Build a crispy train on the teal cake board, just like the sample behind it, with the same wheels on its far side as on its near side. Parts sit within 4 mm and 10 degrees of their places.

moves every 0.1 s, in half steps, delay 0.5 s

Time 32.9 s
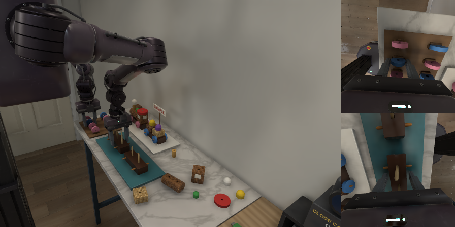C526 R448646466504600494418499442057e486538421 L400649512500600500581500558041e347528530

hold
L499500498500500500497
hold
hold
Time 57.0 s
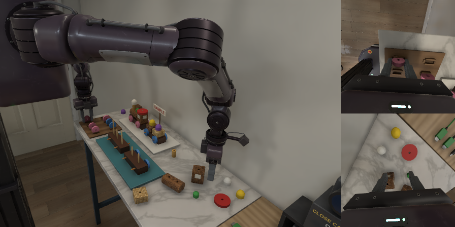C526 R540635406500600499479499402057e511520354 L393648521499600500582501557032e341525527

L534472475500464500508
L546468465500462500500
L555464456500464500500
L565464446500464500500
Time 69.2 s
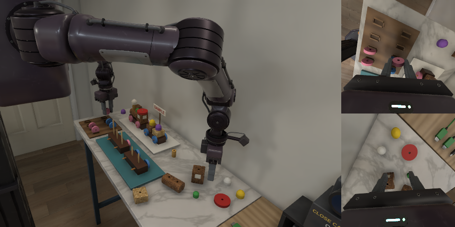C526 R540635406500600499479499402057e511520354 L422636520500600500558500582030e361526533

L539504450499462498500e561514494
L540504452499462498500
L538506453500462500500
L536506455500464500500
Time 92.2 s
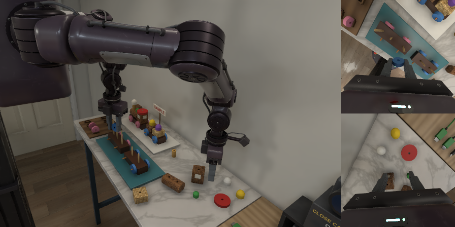C526 R541635406500600500479500402057e511521353 L447624453499600501592501460030e423524515

L502546480499532498500
L499536490499524498500
L499526496498512501500
L498512501
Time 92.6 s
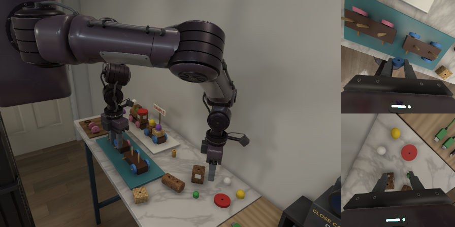C526 R541635406500600500479500402057e511521353 L451633439499600501576501435030e434531501

hold
L496498501499500498500
hold
hold
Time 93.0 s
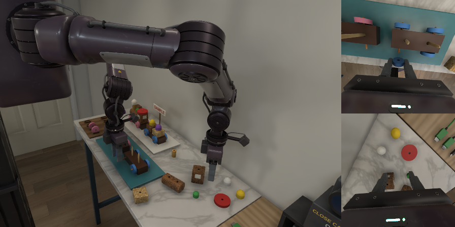C526 R541635406500600500479500402057e511521353 L452644433500600501559501419030e437537495

hold
hold
hold
hold
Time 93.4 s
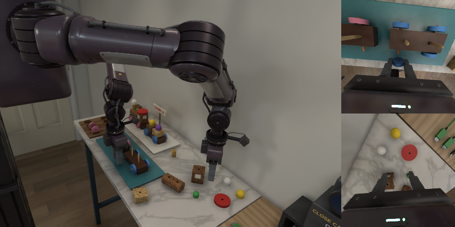C526 R541635406500600500479500402057e511521353 L452645433500600500558500418030e437538495

hold
L501508504
L505516509
L505514509
L507508510
L509502510
L511498509
L511498509
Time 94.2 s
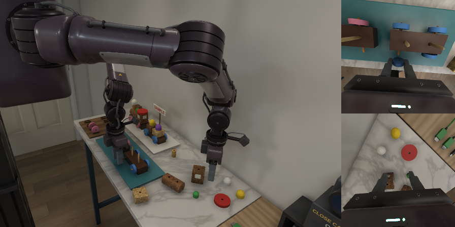C526 R541635406500600500479500402057e511521353 L453647434500600500558500418030e437538495

L509498510
hold
L501500502
L498500501
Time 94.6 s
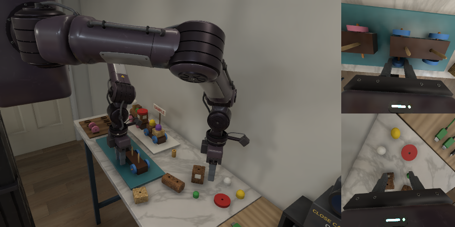C526 R541635406500600500479500402057e511521353 L455648436500600500558500418030e436539495

hold
hold
hold
L498498501500500500520
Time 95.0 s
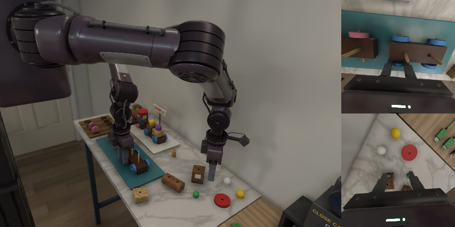C526 R541635406500600500479500402057e511521353 L457648438500600500558500418030e436538496

hold
hold
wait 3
L496492499
L496480499
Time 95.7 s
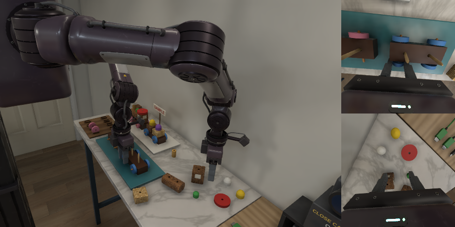C526 R541635406500600500479500402057e511521353 L458648438500600500558500418032e436538496

L496464499
L496452499500498500500
L492454502500490500500
L490464507500478500500
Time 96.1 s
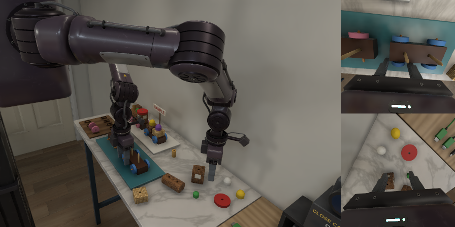C526 R541635406500600500479500402057e511521353 L457648438500600500558500418050e436538496

L483470518500468500500
L475470529500464500500
L468468539500464500500e470480547
L461466550500464500500
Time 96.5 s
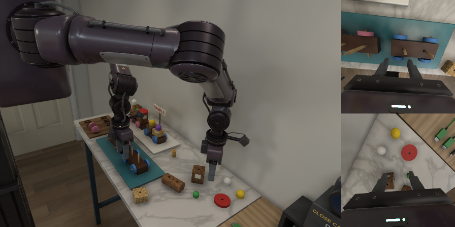C526 R541635406500600500479500402057e511521353 L457640437500600500559500419050e436534497

L453466558500464500500
L447468565500462500500
L442470570500462500500
L439472575500464500500
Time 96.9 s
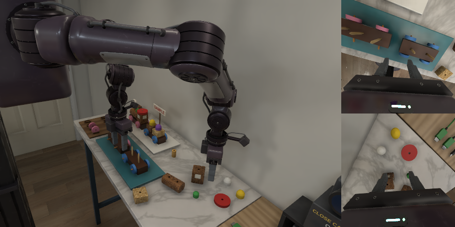C526 R541635406500600500479500402057e511521353 L453633442500600500577500436050e433532503

L438474578500464500500e403474557
L436478578501464502500e394476551
L437484580501464502500e382480545
L437490580500462500500e370484534
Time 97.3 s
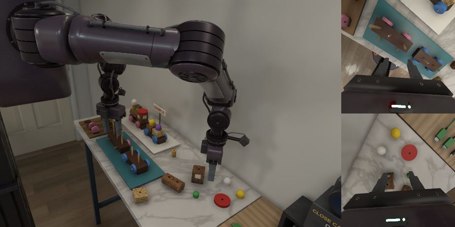C526 R541635406500600500479500402057e511521353 L443626455500600500592500460050e421527517

L438496578500462500500
L441502573501464502500
L445510567501464502500
L452520561500464500500e400502489
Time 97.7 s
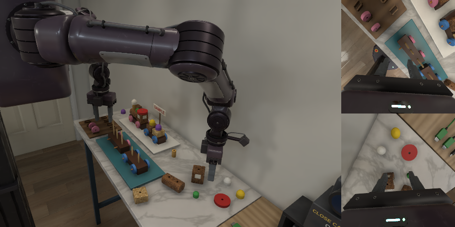C526 R541635406500600500479500402057e511521353 L429620472500600500599500487050e399522530

L458530553502462499500
L464540545503462501500
L473548534500464500500e467520487
L482554522500466500500e486524494
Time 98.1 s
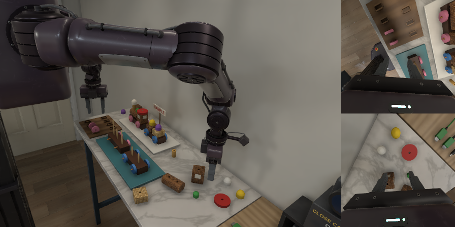C526 R540634406500600500479500402057e511522352 L416620489500600500599500516050e369521534

L487550512500474500500e504516501
L495538504500486500500
L498522501502494499500
hold
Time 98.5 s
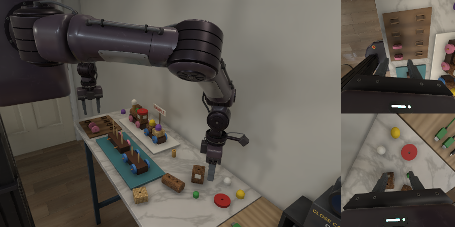C526 R540635406500600499479499402057e511521353 L408628500500600500590500543050e351522531

hold
hold
hold
L502512499500500500497
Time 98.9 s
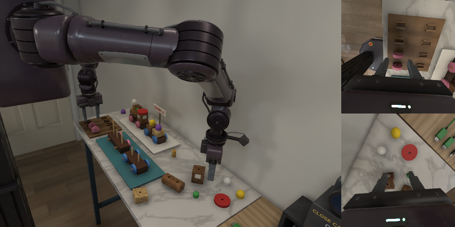C526 R540635406500600499479500402057e511521353 L406638503500600500582500558050e350526531

L502526499500500500496
L499534498
L499538498499500498500e513518502
L499536498e513520500
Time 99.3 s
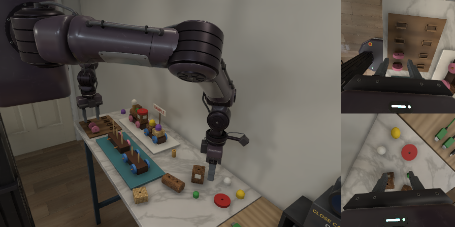C526 R540635406500600500479500402057e511521353 L406638503500600500582500558050e351526531

L497528499500500500497e511518501
L498514501e509508501
L500504500500500500497
hold
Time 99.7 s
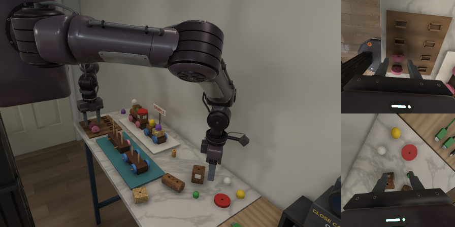C526 R541635406500600499479499402057e511521353 L406644503500600500582500558046e354528532

L499498498499500498497
hold
L497498499500500500497
hold
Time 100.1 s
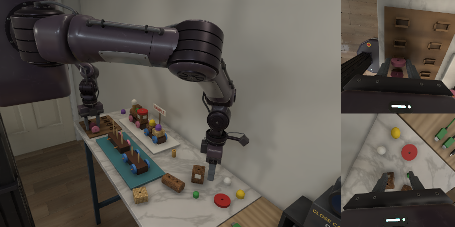C526 R540635406500600499479500402057e511521353 L406649503500600500582500558040e356531531

hold
L497500499502500499497
hold
L497500499500500500500
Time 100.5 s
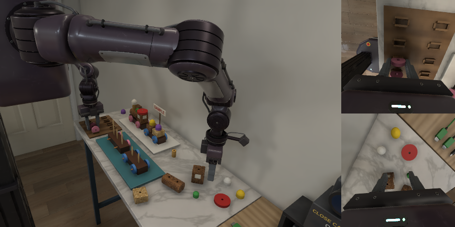C526 R540635406500600499479499402057e511521353 L406649503500600499582500558036e355531531

hold
L497496499500500500497
L497486499500500500496
L500472500
